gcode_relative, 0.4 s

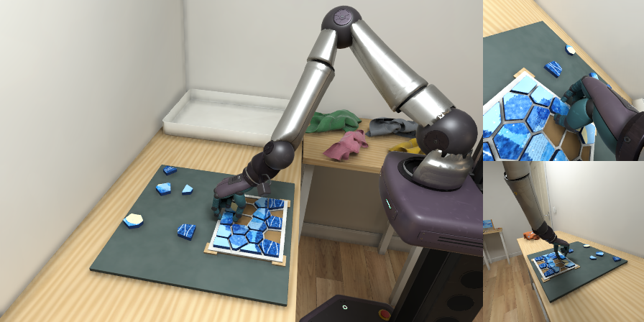R 534 40 35, 3 0 -100, 100 9 3, 15, tips 15 24 124, 15 66 126, 6 43 67, -10 41 60, -21 40 55. Base. Camera 401 736 659, 12 -84 -53, -98 -18 5

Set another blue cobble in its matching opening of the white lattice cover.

G91 G1 X0.0 Y0.0 Z0.0 A0.0 B0.0 C0.0 S17.8
M100 (thumb) -0.3 -8.4 0.8
M100 (index) -0.4 7.7 1.0
